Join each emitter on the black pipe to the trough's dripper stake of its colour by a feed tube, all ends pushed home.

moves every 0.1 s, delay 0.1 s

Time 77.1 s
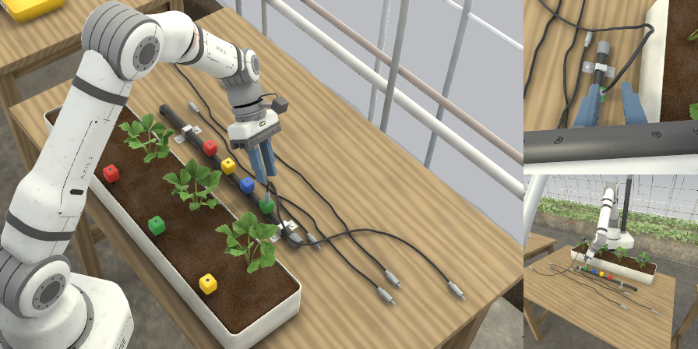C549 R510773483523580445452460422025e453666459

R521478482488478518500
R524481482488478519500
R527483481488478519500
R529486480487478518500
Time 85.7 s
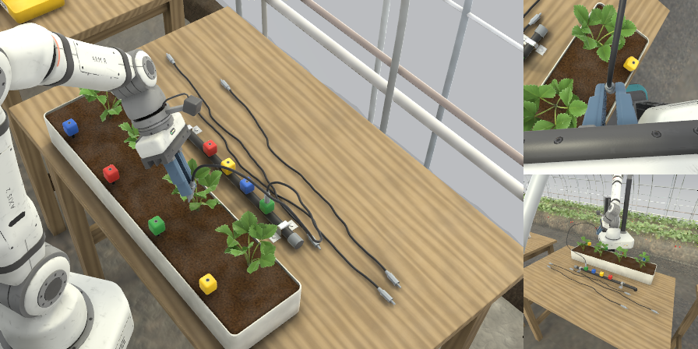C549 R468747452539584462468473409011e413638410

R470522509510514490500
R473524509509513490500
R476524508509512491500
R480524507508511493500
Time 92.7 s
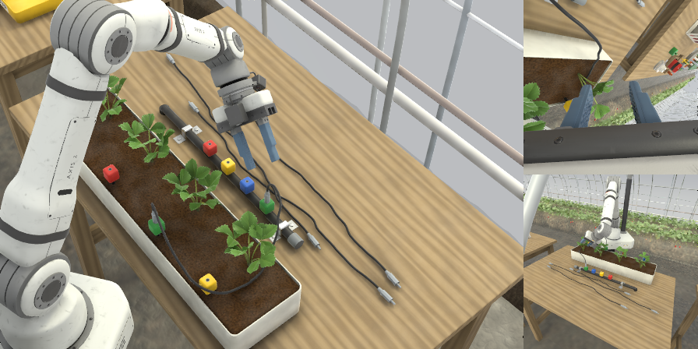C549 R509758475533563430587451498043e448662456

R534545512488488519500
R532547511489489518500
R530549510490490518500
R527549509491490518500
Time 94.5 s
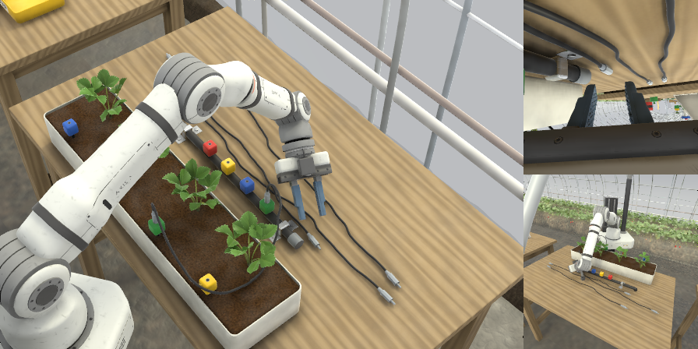C549 R532801472515558420598500518020e476703470

R501514482500510500500
R500513490500506500500
R500512494
R500509498
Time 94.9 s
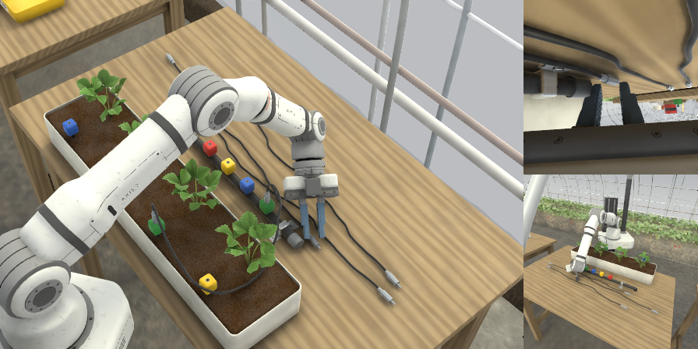C549 R532806467507558419600500508020e480707468

hold
R500501499
R500500499500500500480
hold
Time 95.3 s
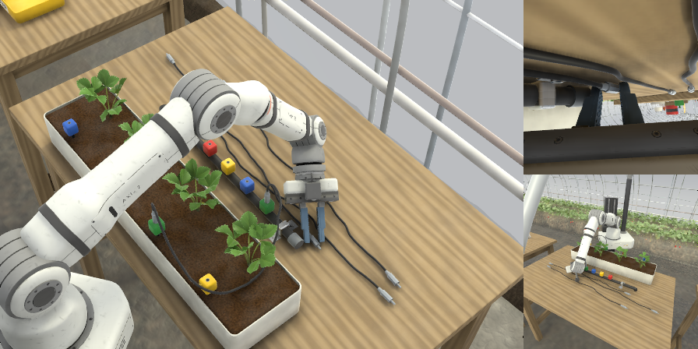C549 R532807467507558419600500508020e480708468

hold
hold
hold
hold
R500492501501500502500
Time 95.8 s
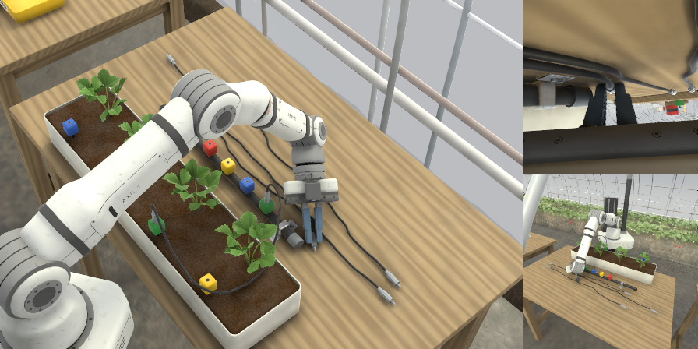C549 R532807466507557418600500508010e480708468

R500484502502500505500
R499477505505500509500
R498477507507500513500
R498476510509500516500
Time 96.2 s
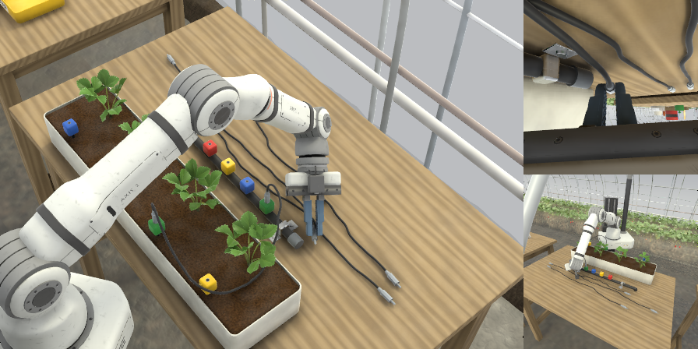C549 R532800468500563422599511509010e480702466

R497478511509500517500
R496478512510499516500
R495480513511499515500
R494480513512499515500
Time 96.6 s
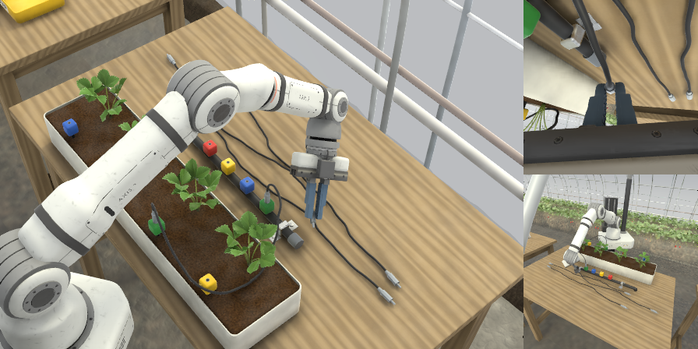C549 R531791473485572432594531513010e480697462

R493482513513499515500
R492483514513498514500
R492484514514498513500
R490486514514498512500
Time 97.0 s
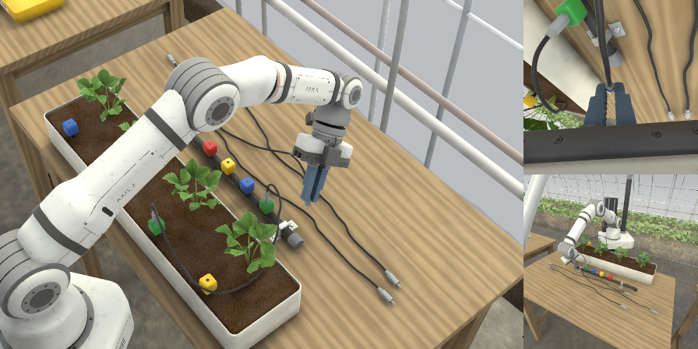C549 R528784479472579446586546523010e480693459

R490486514515498512500
R488487514516498511500
R487489514516498510500
R486490514517498509500
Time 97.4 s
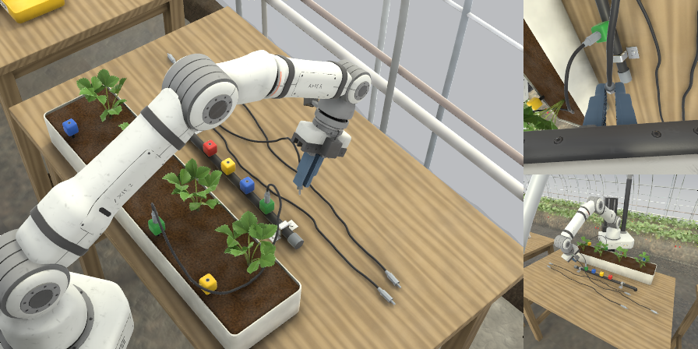C549 R522778486459584465576553538009e480688456

R486492513517498508500
R486492513518498507500
R484494513518498506500
R483496513518498505500
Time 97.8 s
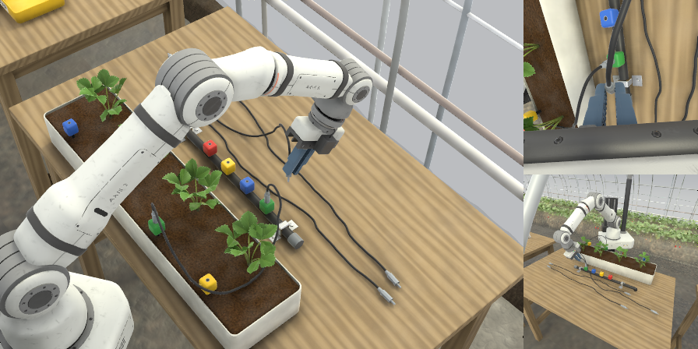C549 R516775491452587485570548553010e478682451

R482498511519498504500
R482500510519498503500
R481501510519499501500
R480504510519499500500
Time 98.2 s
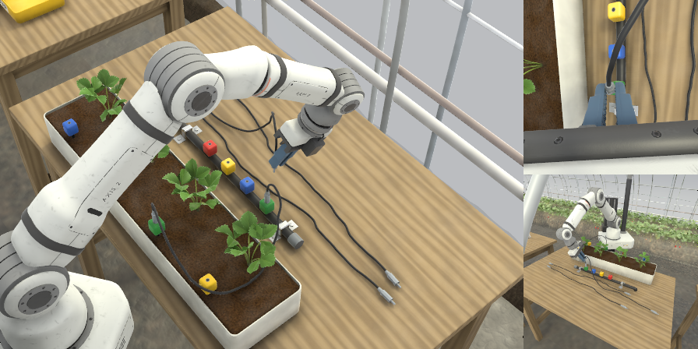C549 R510775495450586505567536565010e474675447

R480507508519499499500
R481510506519499497500
R481513505519499496500
R483518504518500495500
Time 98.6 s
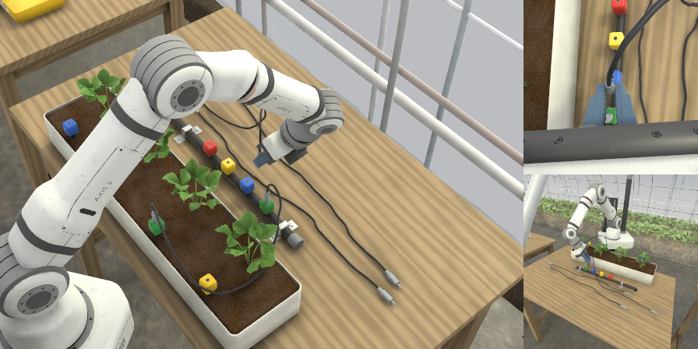C549 R501779498453584527567515573010e471669443

R486521503515500495500
R491522501509500496500
R494520500504500498500
R497513499
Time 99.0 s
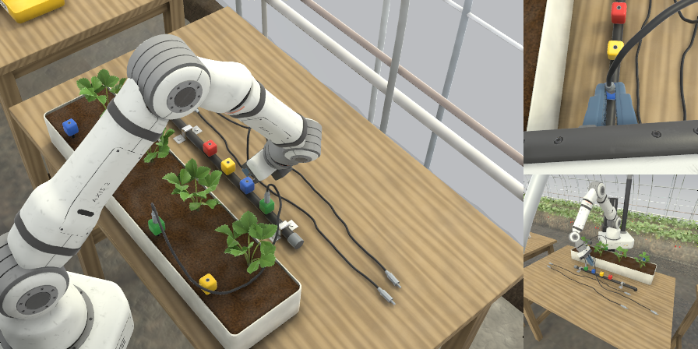C549 R497788499457581539568500574010e471669442

hold
R500500500
hold
hold
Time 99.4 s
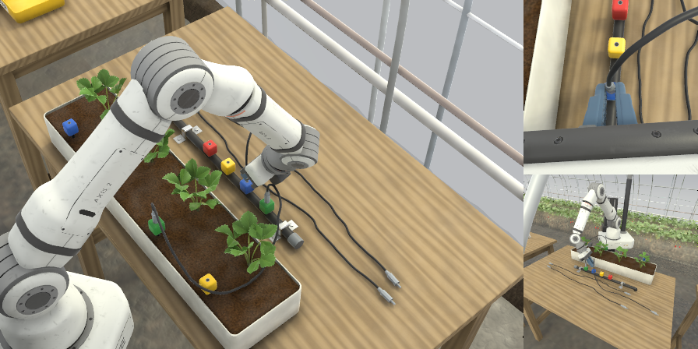C549 R497789499457581539568500573010e472670443

hold
hold
hold
hold
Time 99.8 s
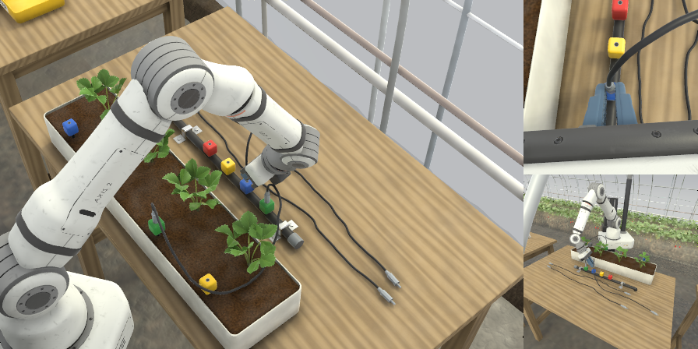C549 R497789499457581539568500574010e472670443

hold
hold
hold
hold
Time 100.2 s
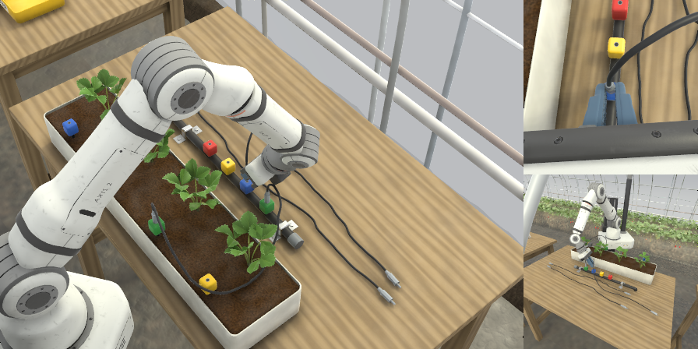C549 R497789499457581539568500574010e472670443

hold
hold
hold
R500502500500500501500
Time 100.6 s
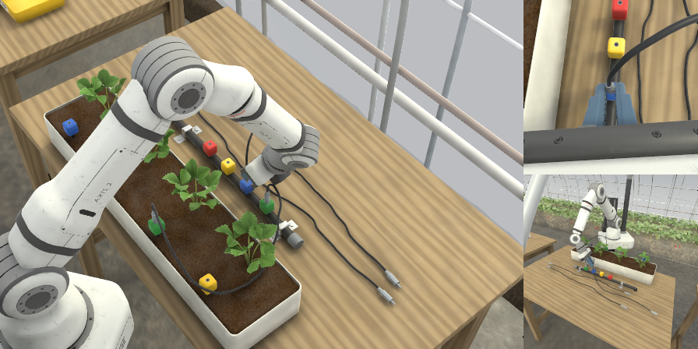C549 R497789499457581539568500574010e472670443

R500503501
R500505501
R500505501
R500507500
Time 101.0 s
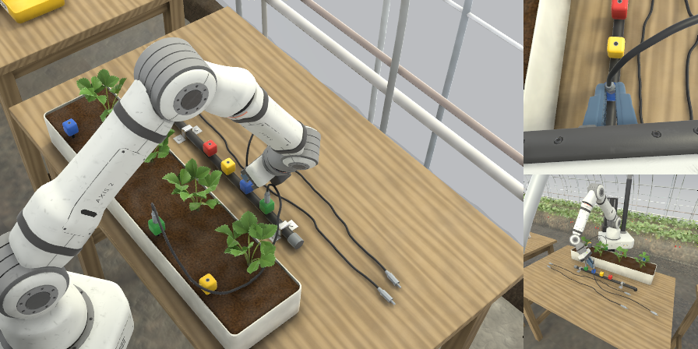C549 R497791499456581539568501574010e473671443

R500508500
R500510500499500500500
R500513500498500499500
R499515501498500498500
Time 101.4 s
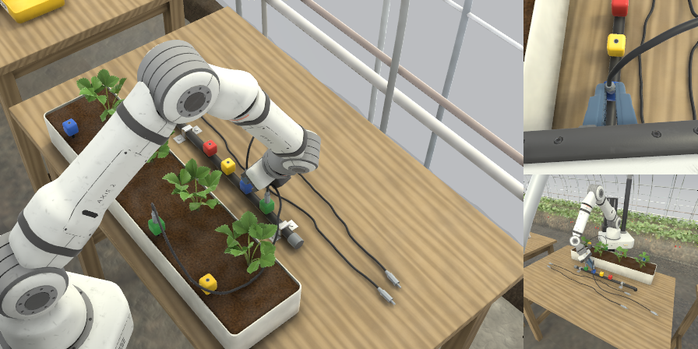C549 R497793499456581539568501574010e474672444

R499517500498501497500
R499517500497501498500
hold
hold
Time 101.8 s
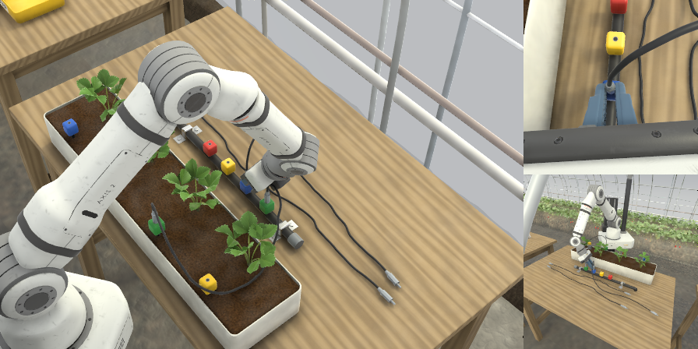C549 R497794499457581539568501573010e475673444

hold
hold
hold
R499507500498500499500
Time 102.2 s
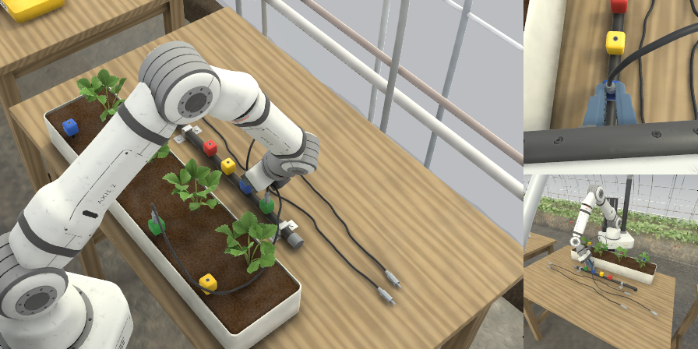C549 R497794499457581539568501573010e475673444

R500502500499500500500
R500499500
R500497500500500500500
hold
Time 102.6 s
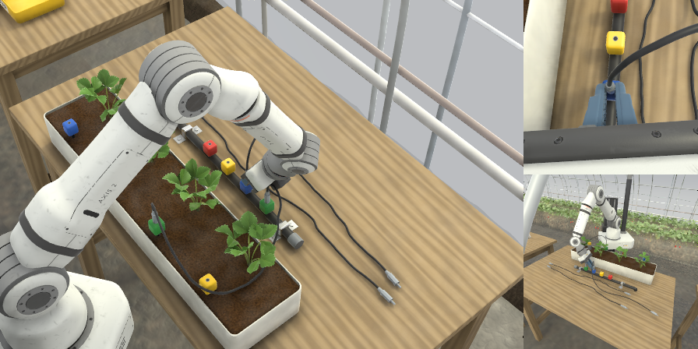C549 R497794499457581539568501573010e474673444

hold
R500499500
hold
hold
hold
R500500500500500500500
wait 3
R500500500500500500515
hold
hold
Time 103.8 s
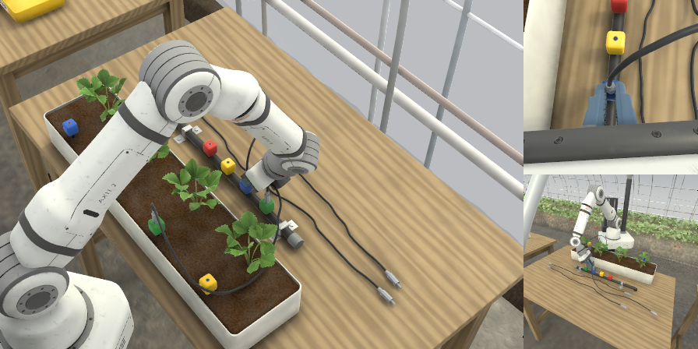C549 R497794499457581539568501573014e474673444

hold
hold
R502493498500501501500
R506483494499504502500
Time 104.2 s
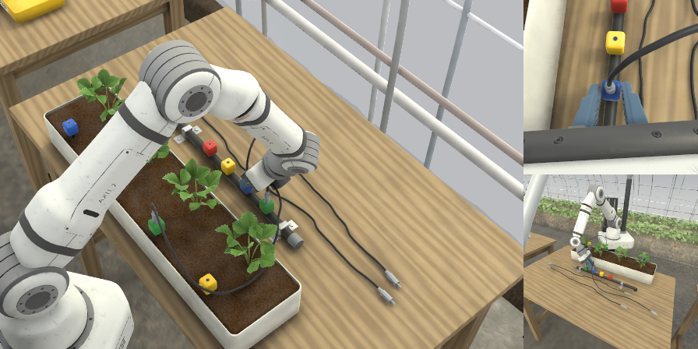C549 R497793499456581539568502573025e474672444

R509472494497510505500
R507466497493517509500
R504463502491522513500
R500463507490524514500
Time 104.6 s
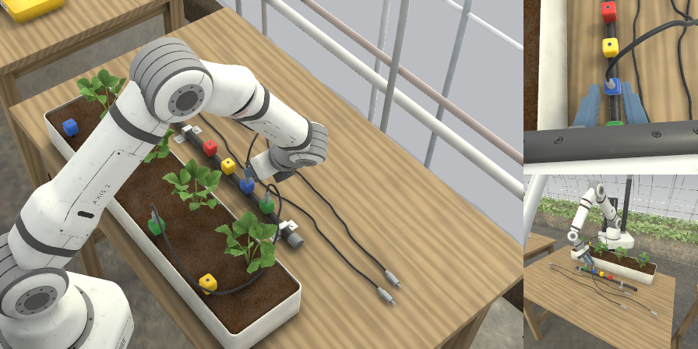C549 R500780498456579542581516556025e471666439

R498464510490525514500
R495466514490525515500
R493469516490525516500
R493472517489525516500
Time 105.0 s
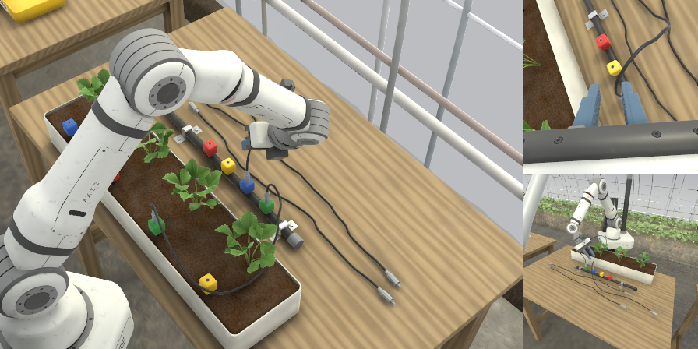C549 R499766503455576546589540521025e465661437

R491475519489524516500
R490479520489524516500
R489483521489524516500
R489485522490524517500
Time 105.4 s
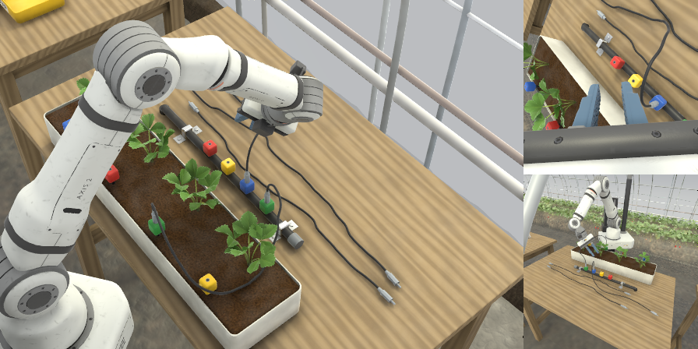C549 R495757511455574550579559484025e460658438

R488489523490523517500
R489493523489523517500
R488496524489523518500
R487499524489523518500
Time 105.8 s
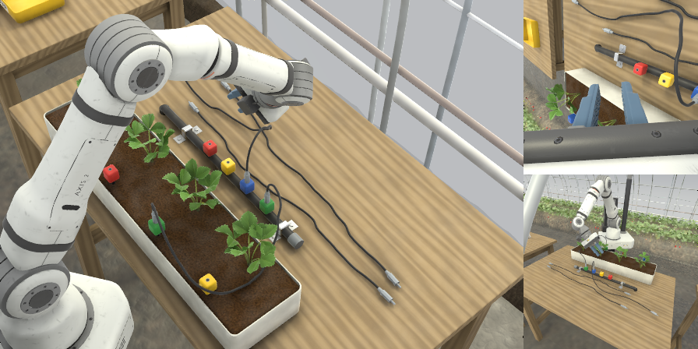C549 R490754521454571554552571452025e458658441

R487503524489522518500
R487506523489522518500
R487509524489522519500
R487513524489522519500
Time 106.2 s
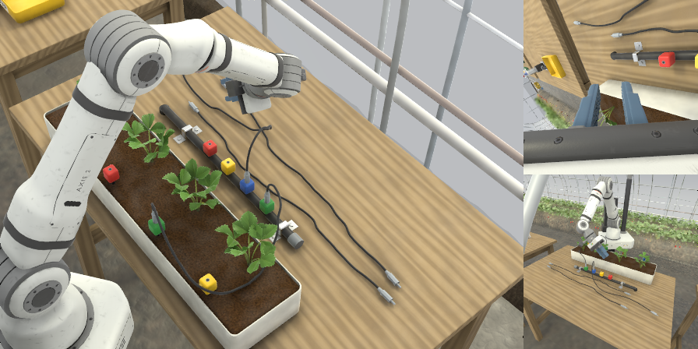C549 R484756531453567557514570430025e457660446

R487517524489521519500
R488520523489521519500
R488523522489521519500
R488526522489521520500
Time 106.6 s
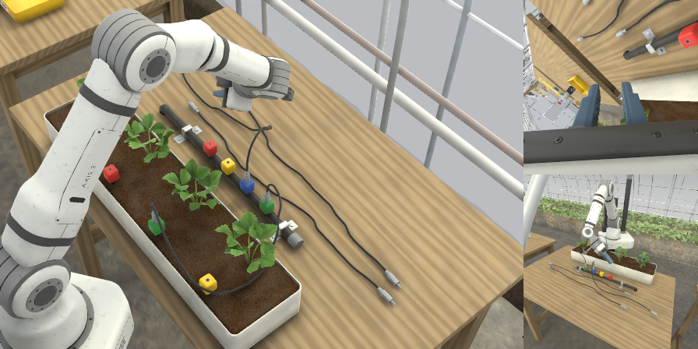C549 R479764540453564561474556421025e458665453

R488529522489520520500
R489533521489520520500
R489536520489520520500
R489539519489520521500
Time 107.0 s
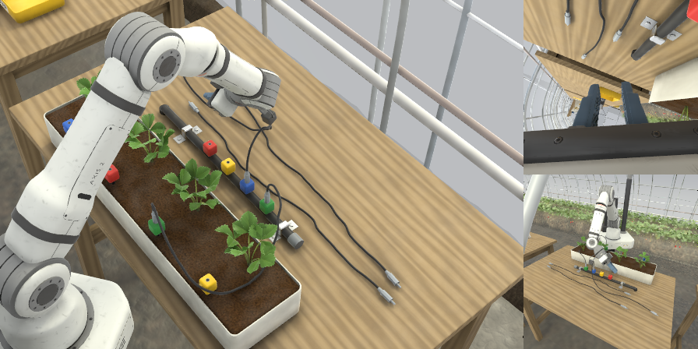C549 R475777549453560564439530427025e461674462

R490539517489518520500
R492538514490517519500
R494532511493513514500
R495527508496507507500
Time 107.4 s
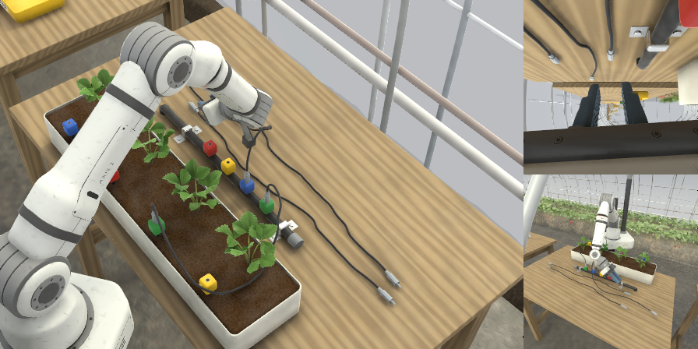C549 R471793555453557567419502441025e464686470

R497517505
hold
hold
hold
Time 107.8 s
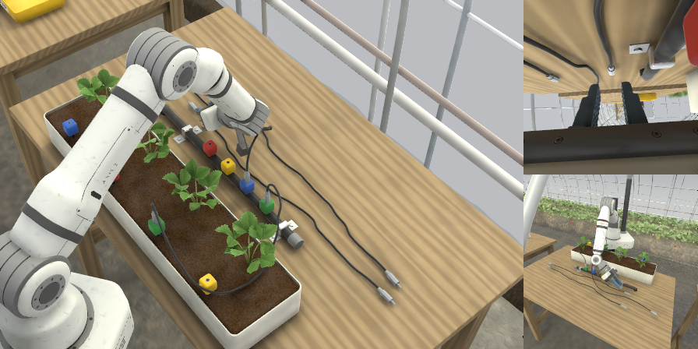C549 R470797557453557567418500443025e464689472

hold
R499501501
R494503509
R487506517
R482512524
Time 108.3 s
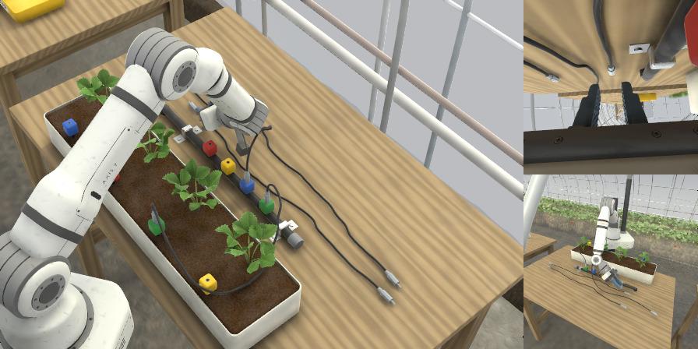C549 R468799560453557567418500443025e463690474

R481517525
R486520519
R492517511
R498510504
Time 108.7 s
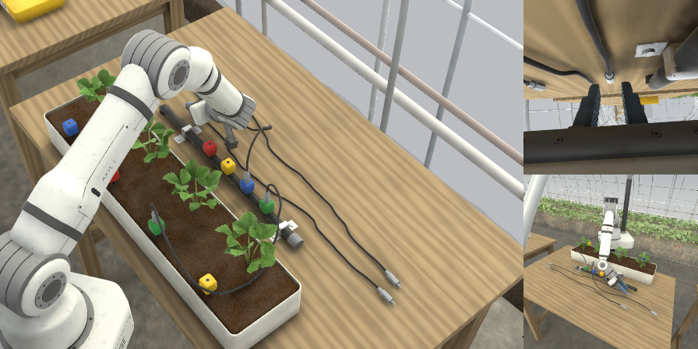C549 R462805568453558567418500442025e460697480

hold
R500500500
R500500500500501500475
hold
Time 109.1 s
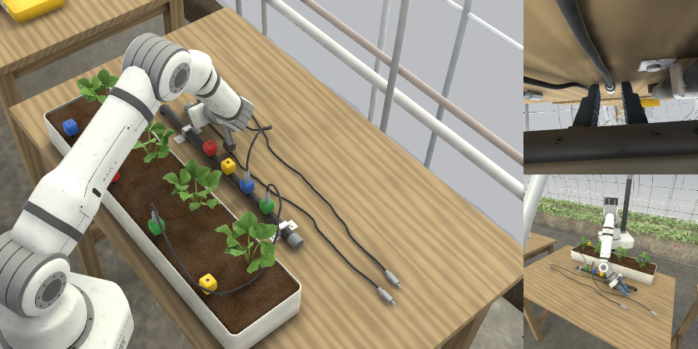C549 R462807568453557567418500443025e460698481

R500500500500500500500
hold
hold
hold
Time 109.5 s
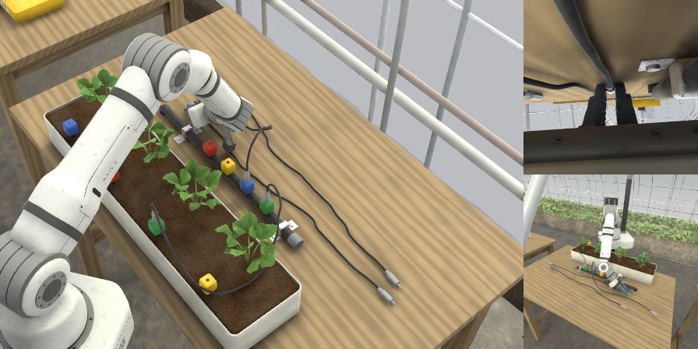C549 R462807568453557567418500443010e460698481

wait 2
R500492499498498500500
R500483496496496501500
R501477492492493503500
R502479486488491503500
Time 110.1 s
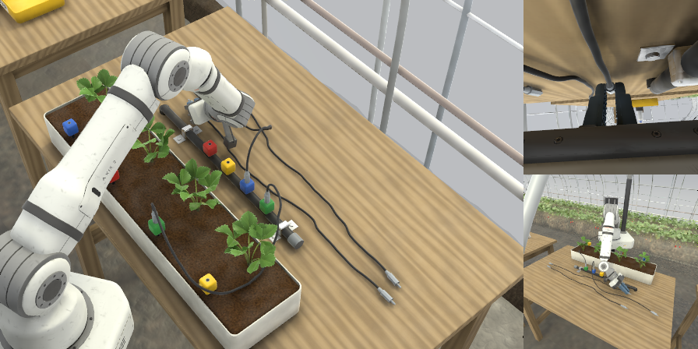C549 R462803567450559563420497440010e460695479

R504482482484489502500
R505484479483489501500
R506486478482490500500
R507487477482491499500
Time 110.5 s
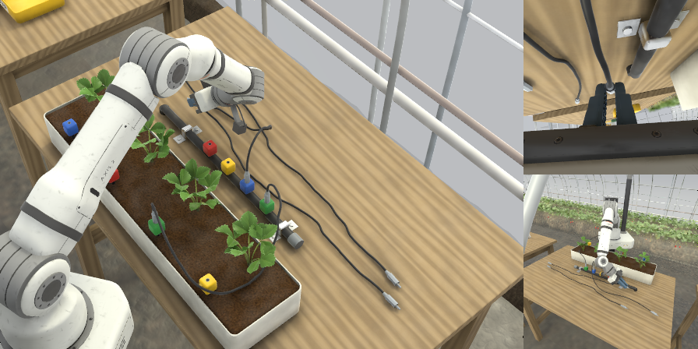C549 R463795560441569541430481431010e460692477

R507488475481492497500
R508489475482493495500
R509490475482493493500
R509490475482494492500
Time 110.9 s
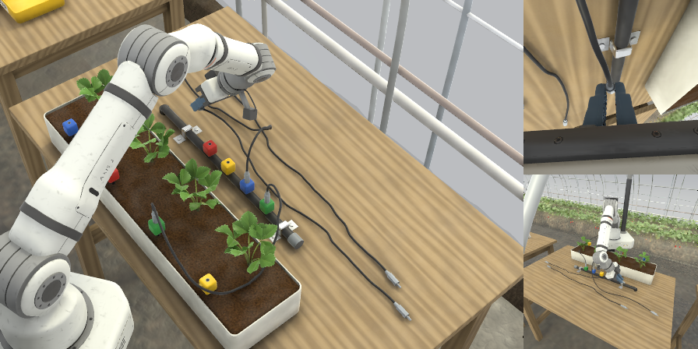C549 R466791550441579516436466431010e459690476

R510490475482495491500
R510490475483495490500
R511491475484496488500
R511492476485497487500
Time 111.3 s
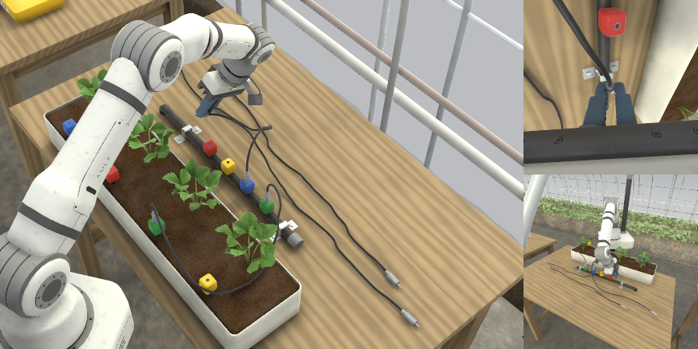C549 R470787540452587491436458436010e456687476

R510492476486497486500
R511493477486498485500
R511493478487498484500
R511494479488499483500
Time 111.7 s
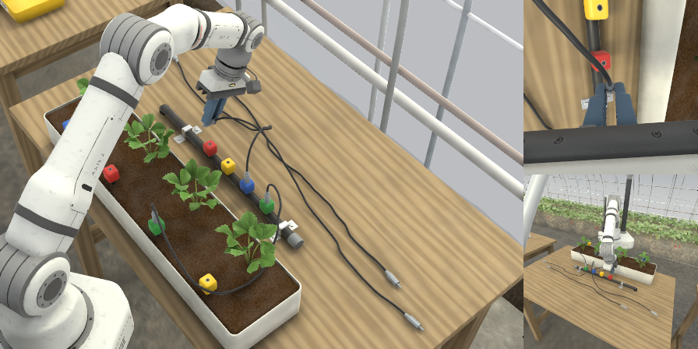C549 R475784530471591472429459442010e452683476

R510495481490499483500
R511496482491499482500
R510497483492499482500
R510498484493499481500
